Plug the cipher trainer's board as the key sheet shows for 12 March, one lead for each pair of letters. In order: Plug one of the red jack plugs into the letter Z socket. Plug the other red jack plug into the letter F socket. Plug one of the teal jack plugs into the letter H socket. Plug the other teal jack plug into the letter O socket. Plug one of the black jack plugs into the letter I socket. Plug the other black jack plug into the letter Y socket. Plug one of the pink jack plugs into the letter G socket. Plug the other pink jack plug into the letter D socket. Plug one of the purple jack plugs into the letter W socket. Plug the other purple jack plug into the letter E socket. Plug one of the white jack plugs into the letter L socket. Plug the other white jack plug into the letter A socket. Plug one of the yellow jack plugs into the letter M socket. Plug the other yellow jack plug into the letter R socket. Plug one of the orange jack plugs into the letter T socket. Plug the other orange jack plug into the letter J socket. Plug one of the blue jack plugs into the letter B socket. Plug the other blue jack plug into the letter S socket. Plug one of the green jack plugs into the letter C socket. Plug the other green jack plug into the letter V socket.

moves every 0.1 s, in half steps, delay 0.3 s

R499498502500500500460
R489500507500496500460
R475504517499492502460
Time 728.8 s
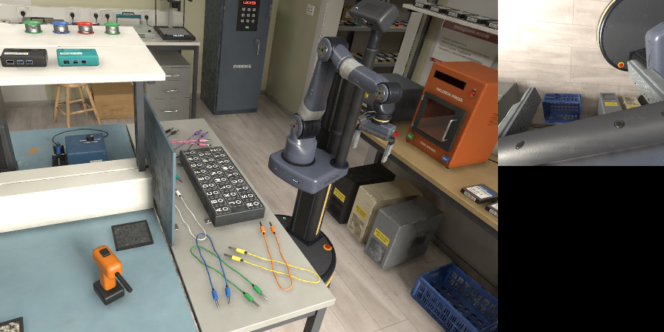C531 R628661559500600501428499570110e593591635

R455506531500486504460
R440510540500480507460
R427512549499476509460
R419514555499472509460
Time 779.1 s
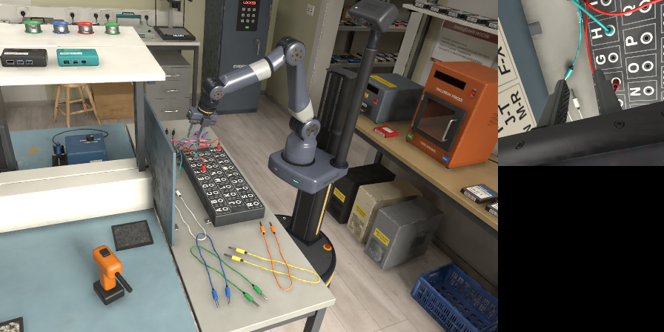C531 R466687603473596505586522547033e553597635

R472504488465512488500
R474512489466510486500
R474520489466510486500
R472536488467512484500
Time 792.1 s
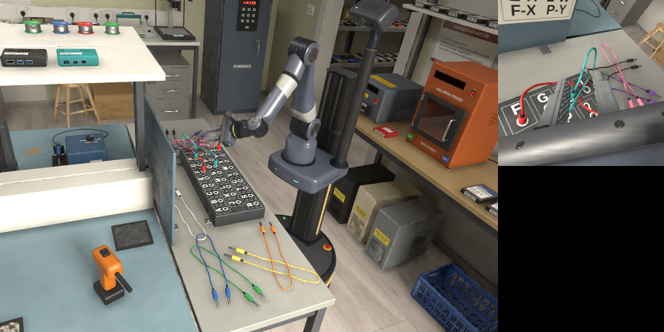C531 R477686612417543536502439579030e565594629

R450496530532498482500
R451498533532498482500
R452498536532498480500
R453496537531498477500
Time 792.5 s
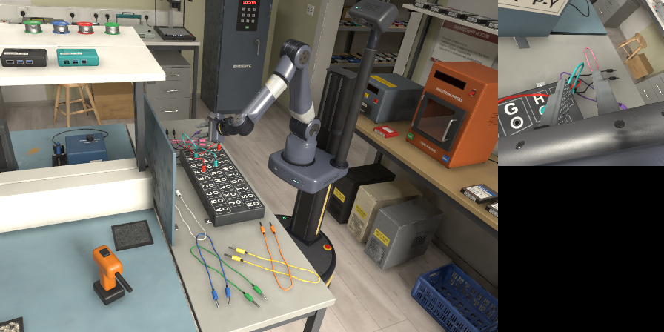C531 R467685617423544546492422562030e558597627

R456496541531496477500
R456498544529496476500
R455498545528498475500
R457496546528498475500
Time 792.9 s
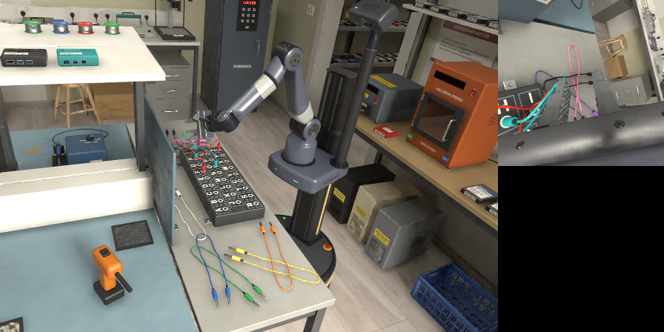C531 R456685625429545555477412542030e550600627

R459496550526496474500
R463498552524496473500
R463500552524496473500
R465502553524494473500
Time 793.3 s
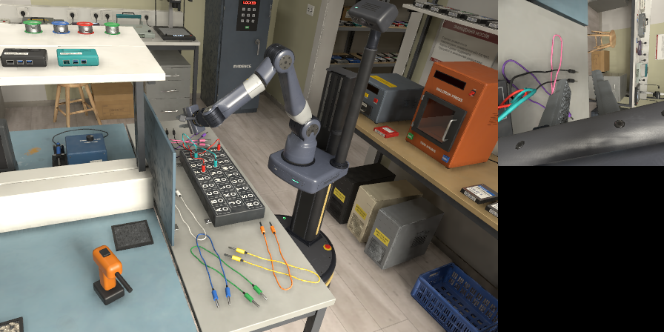C531 R447685636437546563458412523030e543603628

R467502557523494470500
R470504556522496469500
R471508558520494468500
R473510559517494468500
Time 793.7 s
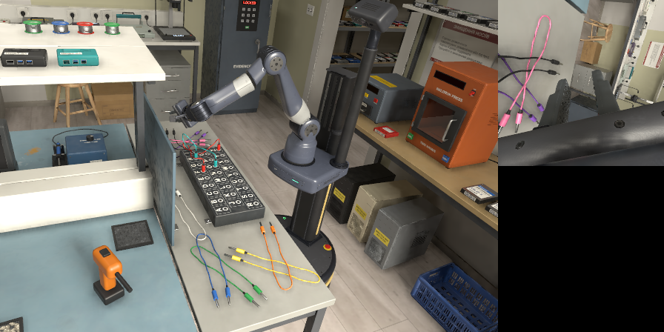C531 R439685647445547569439421506030e536606631

R476512561517494468500
R476518561517494468500
R480524558516494467500
R482528559514492466500
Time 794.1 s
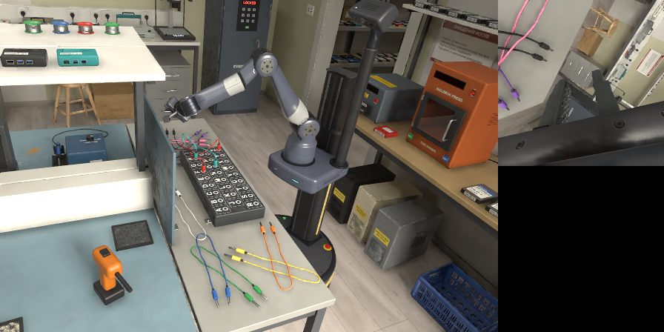C531 R433687660455550574422438494030e529611634

R485534559512492465500
R486544557511494464500
R490558555511494464500
R493572550509492466500
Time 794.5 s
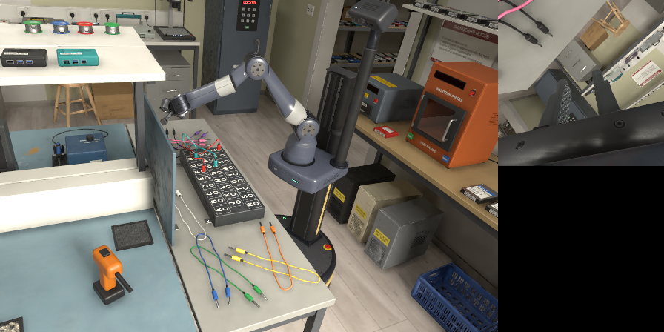C531 R429692672463552577410458485030e522616639

R495578539507494469500
R496580528504496474500
R498568515501498484500
R500550507501498491500
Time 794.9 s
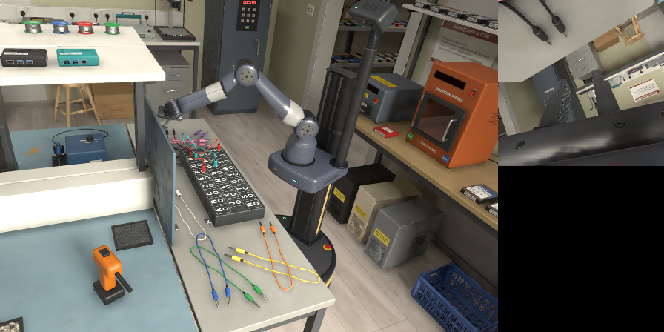C531 R426707685475556579403488478030e513626643

R502530501
R503512499501500498500
R503500499
hold
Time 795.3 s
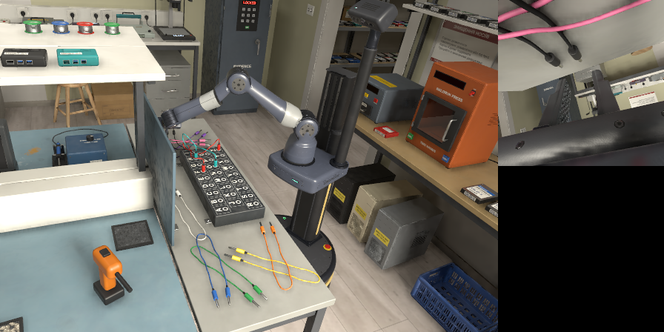C531 R426720688480557579403500476030e506636645

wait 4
R503498499
hold
hold
hold
R499514513
R495530527
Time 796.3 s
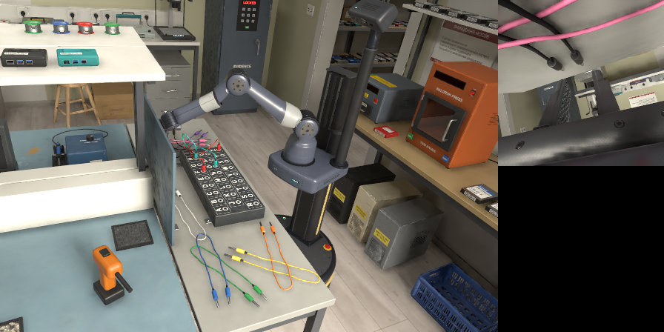C531 R426721687481557580403500476030e506637645

R494538532500498500500
R496534526
R497526517
R499516509
R500508504
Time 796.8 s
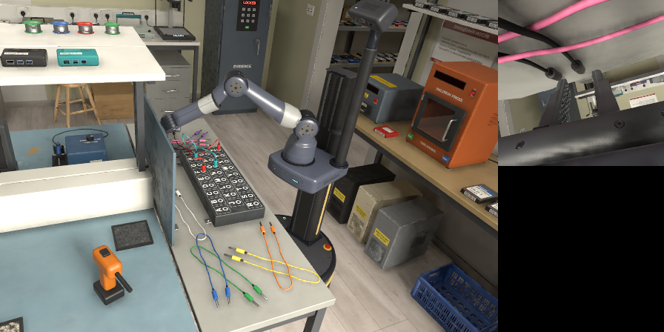C531 R425726691481557580403500476030e504641647

hold
hold
R502506504499500502470
hold
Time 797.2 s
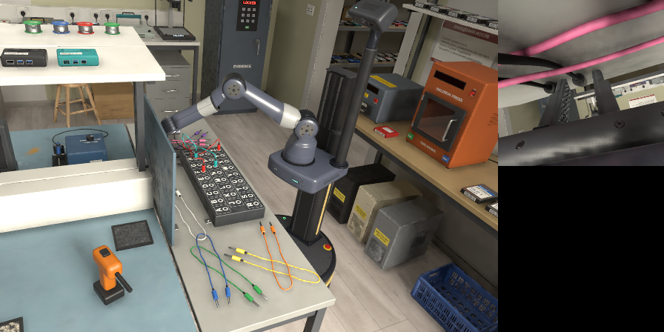C531 R424731694480557580403500476030e502644648

R499506502
hold
hold
hold
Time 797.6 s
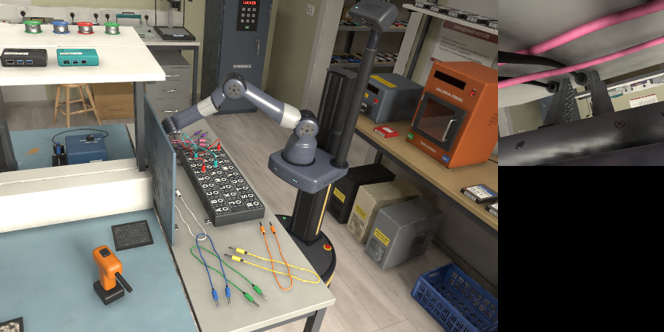C531 R425731694481557580403500476018e502643648

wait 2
R499488502
R500466500498500503500
R504438500496500507500
R508420498495502508500
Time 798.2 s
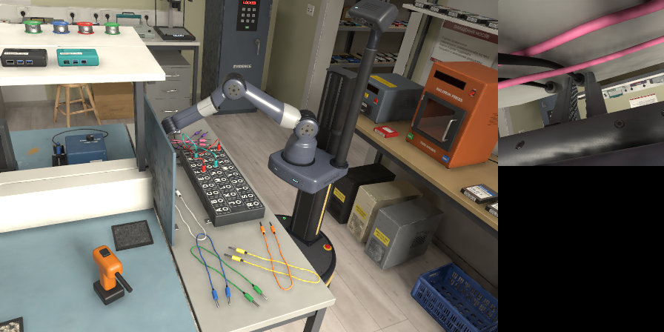C531 R425731694480557580403500476013e502644648

R515406495493502512500
R520402491488504511500
R529402487483506513500
R536406484478506512500
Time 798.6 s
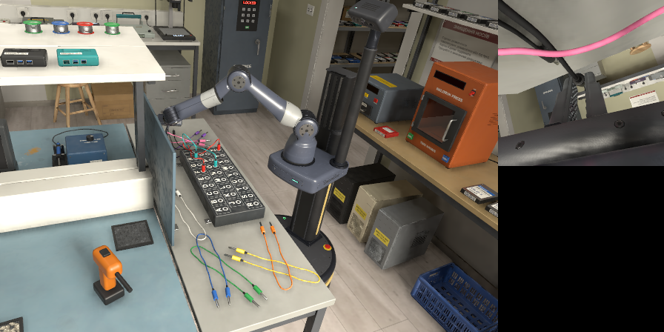C531 R425717694477558578403494476013e507635649

R544416475471504513500
R548430469466504509500
R551448463464506508500
R549464460465504507500
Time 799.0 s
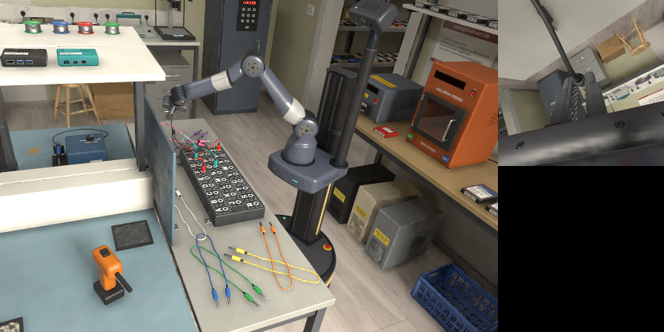C531 R431696691474566570404481481013e519618650

R547474454464504506500
R547482451462504505500
R546488449462504505500
R544494448463502503500
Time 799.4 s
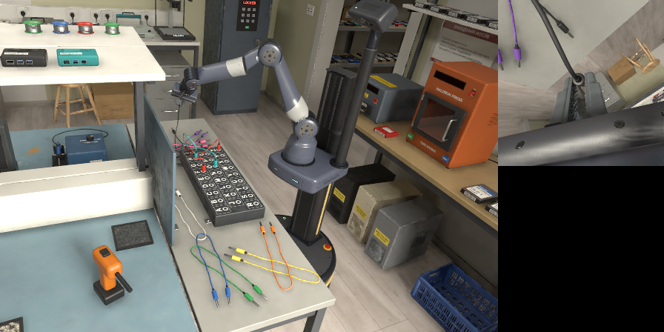C531 R442686682470580552405471491013e535605651

R540498447463502503500
R538500446462504505500
R537500445463506503500
R535500444463506503500
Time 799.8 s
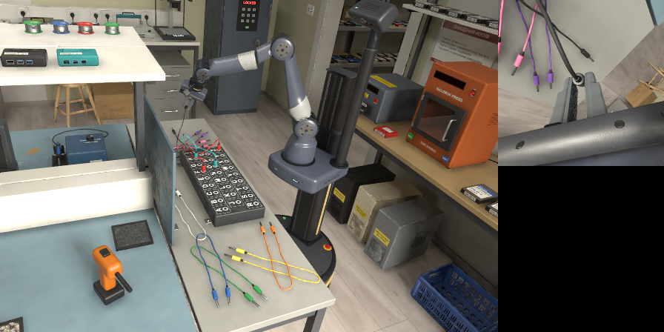C531 R451684670468590529406466502013e546598652

R530502444463506503500
R529502445465506504500
R528504447463508503500
R524504449464508501500
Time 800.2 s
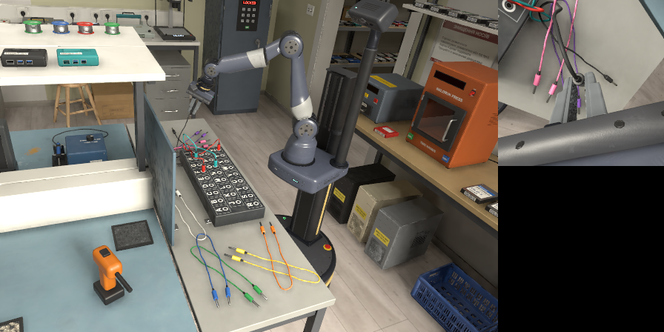C531 R458684658465594504408465516013e555594652

R521506452464510501500
R519510455465512499500
R519516458466514498500
R517522461466516498500
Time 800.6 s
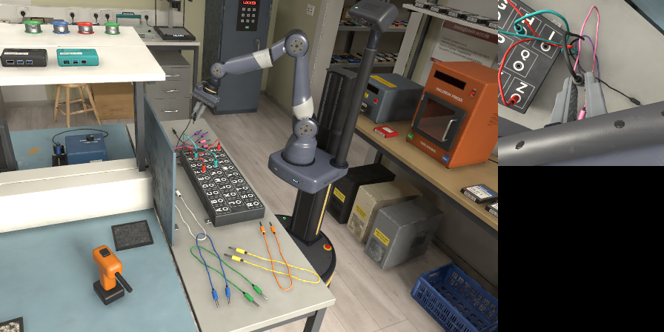C531 R463685646463591482410469531013e560593652

R514532466468516494500
R512542472470518491500
R510556480475516487500
R507562488483512485500
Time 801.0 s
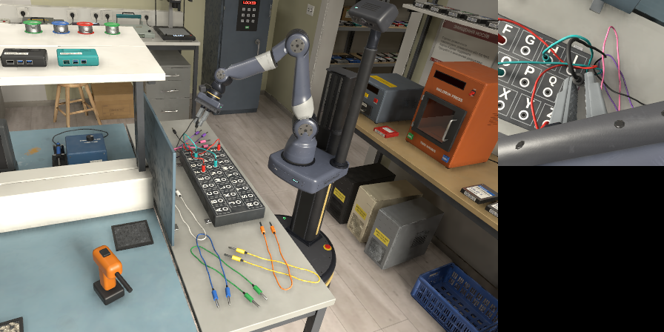C531 R467689637460584464414480547013e561592653

R504556493490506486500
R502540497495502490500
R501522498
hold
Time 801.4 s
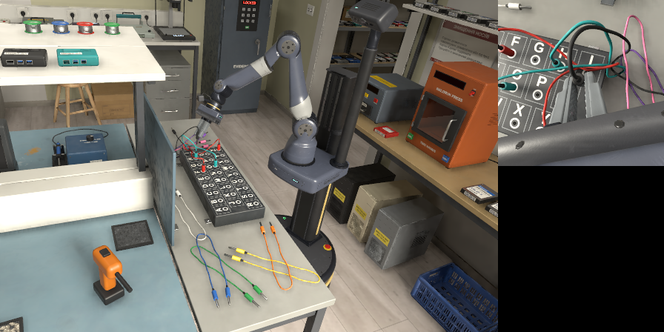C531 R469701633464581454419497558013e553595654

hold
R502498501
hold
hold
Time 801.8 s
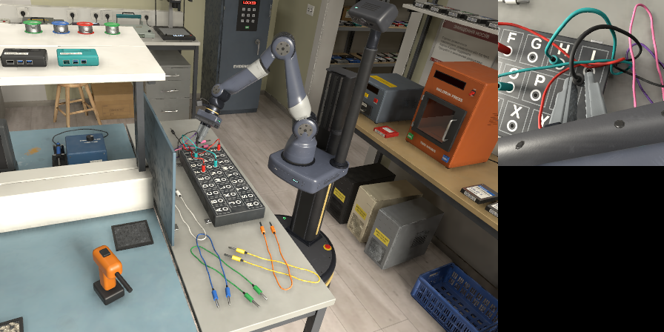C531 R469706633466582453419500559013e548597655

hold
hold
hold
hold
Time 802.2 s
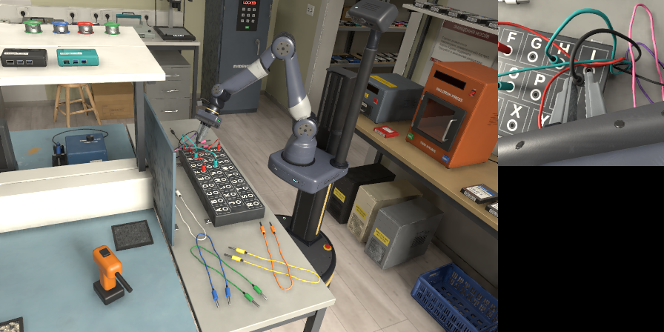C531 R469706633466582453419500559013e548597655

hold
hold
hold
R500506500
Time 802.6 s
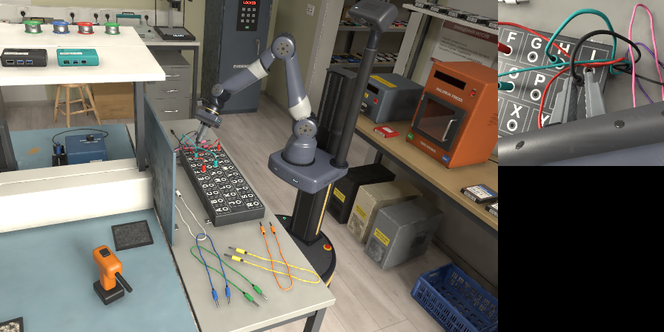C531 R469706633466582453419500559013e548597655

R498514499
R490512494
R480504487
R469500481
R464500478
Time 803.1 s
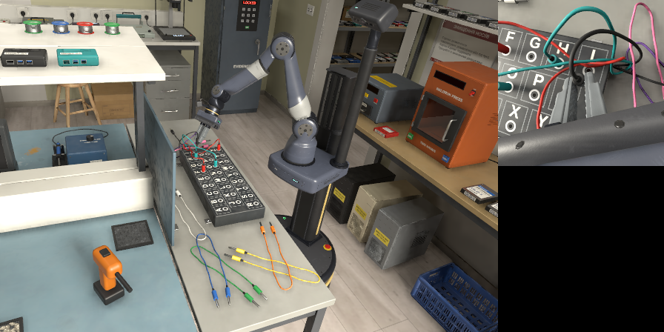C531 R469707633466582453419500559013e547598655

R469498481499500502500
R480498487
hold
R502498501
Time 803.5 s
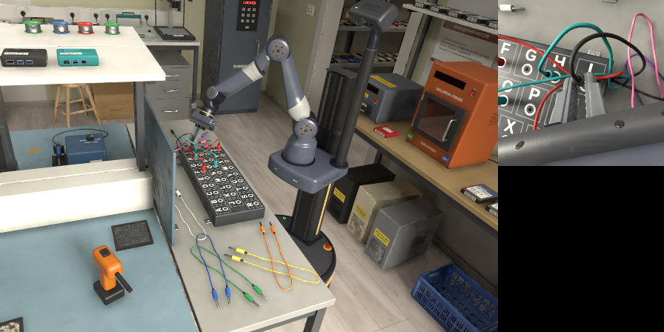C531 R462708630466582453419500559013e542600653

R514498508
R522496514
R520496513
R516496508
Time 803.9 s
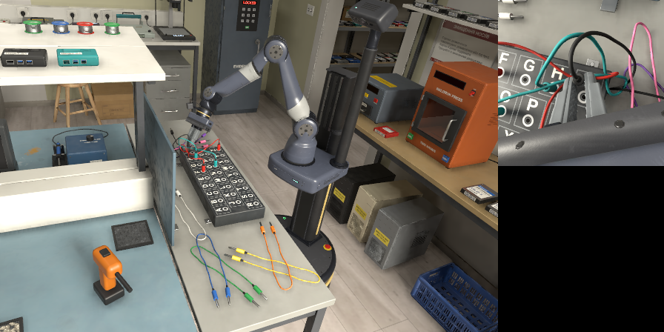C531 R460708628466581453419500559013e541601653

R510496504
hold
R502500501
hold
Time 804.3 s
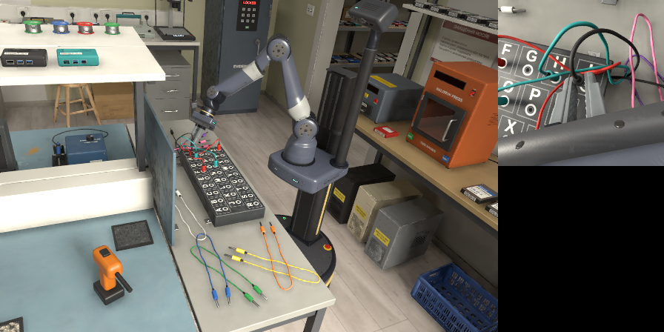C531 R464707630466581453419500559013e544599654

hold
hold
R500500500
hold
R500500500
R500500500
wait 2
R500502500
R500506500
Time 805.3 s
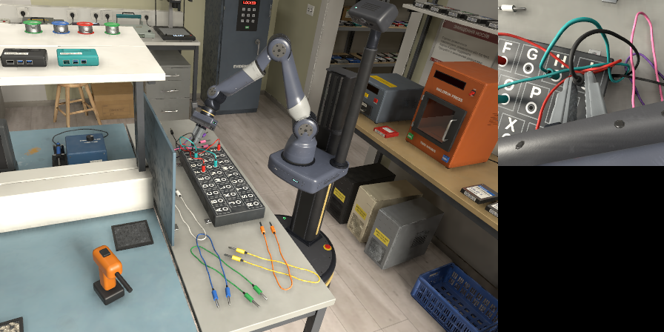C531 R464707631466581453419500559013e544599654

R502512501
R502514501
R500514500
R500514500
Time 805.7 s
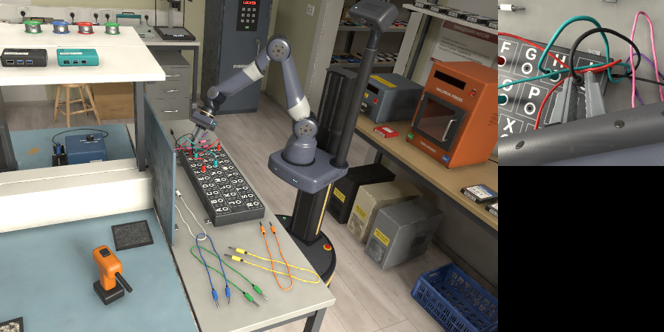C531 R464708631466581453419500559013e543599654

R502510501
hold
hold
hold
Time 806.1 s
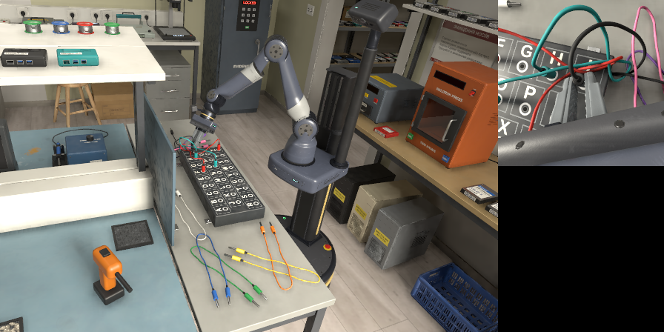C531 R464712631466581453419500559013e541601654

R500508500
R500518500
R500524500
R500524500
R500526500
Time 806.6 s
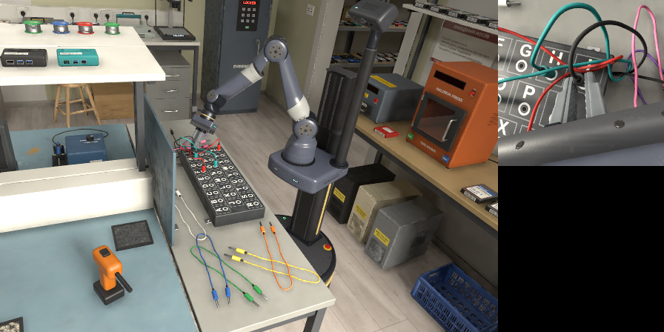C531 R464712631466581453419500559013e540601654

R500526500501500498500
R500522500
R500518500
hold
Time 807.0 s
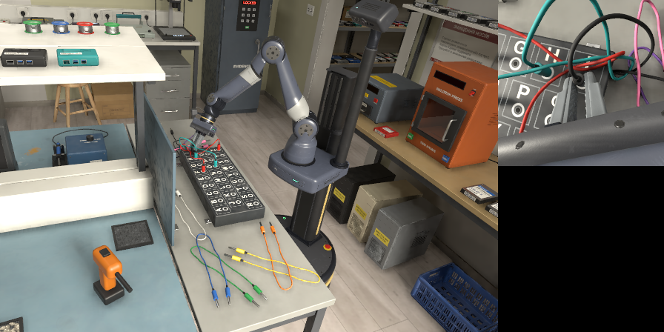C531 R464715631466581452419500559013e538603654

hold
R500510500
R500504500
R500498500
R500496500
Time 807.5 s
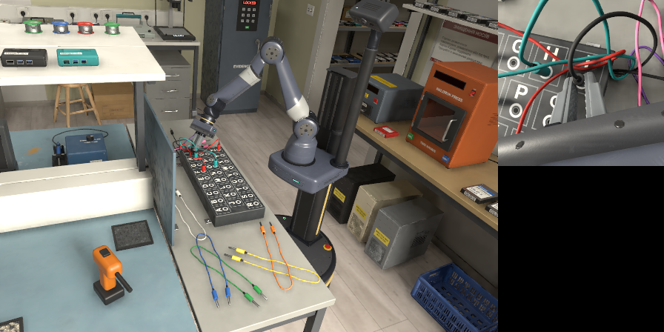C531 R464717631465581452419500559013e537603654

hold
hold
R502496501499500502514
hold
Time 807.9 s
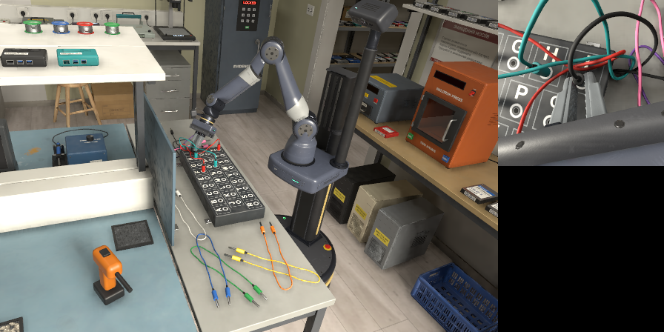C531 R464717631466582453419501559013e537603654

R502496501500500500500
hold
R504492505
R512480515
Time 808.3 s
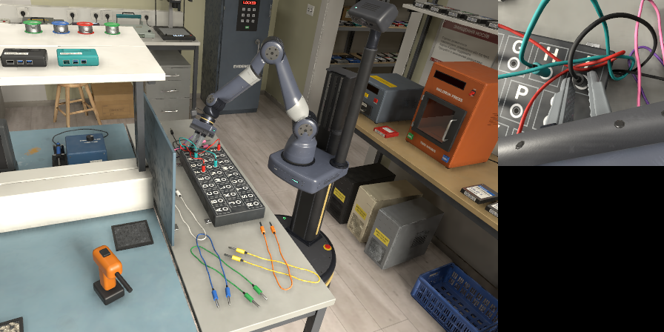C531 R464716631466581453419500559023e538603654

R519462526
R526444535
R530428540500500500503
R530416542
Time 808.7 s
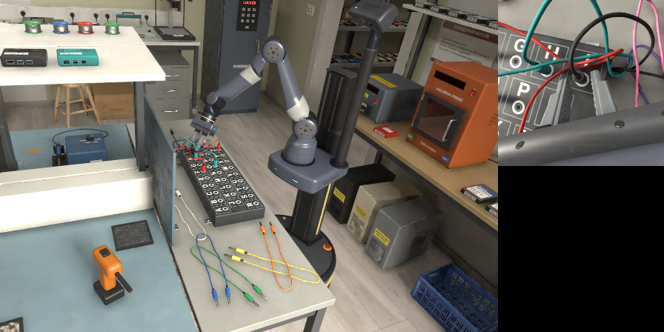C531 R465714632466581453419500559027e540602655

R522420540506496501500
R505436534517490506500
R491456530528486508500
R485474528532484506500
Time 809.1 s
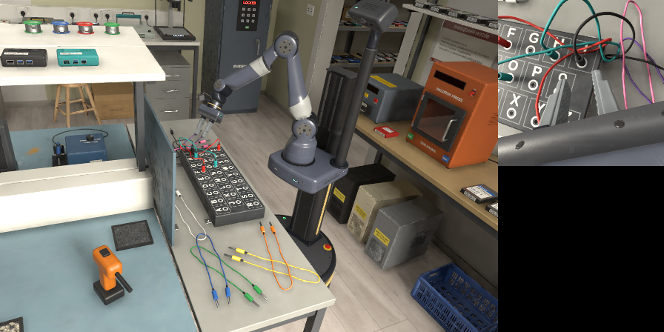C531 R471699640466581453419500559030e553595657

R483484532533484504500
R482490536534484502500
R481492538535486501500
R480494537534488498500
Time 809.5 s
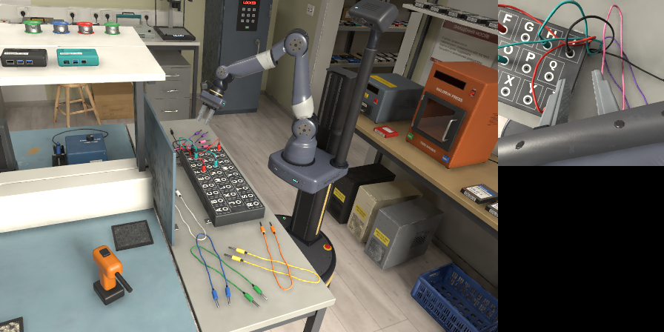C531 R470689647466587465414487550030e561593655

R480496537534488498500
R478498538536488499500
R477498540536490499500
R475496541536490499500
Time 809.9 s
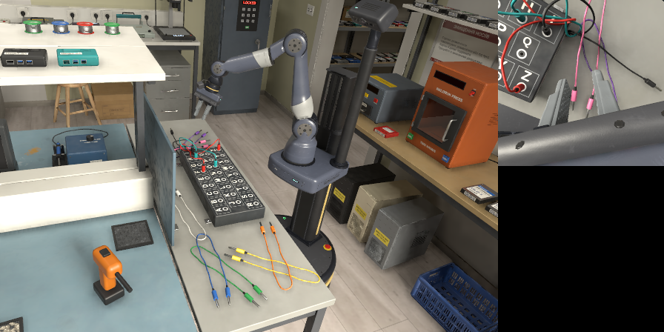C531 R466687655470594484409477535030e559593654

R473496540536490499500
R471498539536490499500
R471498539536492499500
R470500538537492497500
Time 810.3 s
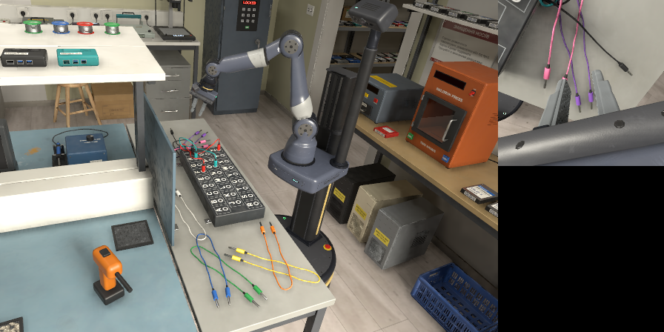C531 R461687664472596508406471520030e555594653

R467500538537492497500
R463500536536492499500
R464504534536492499500
R463510533537490497500
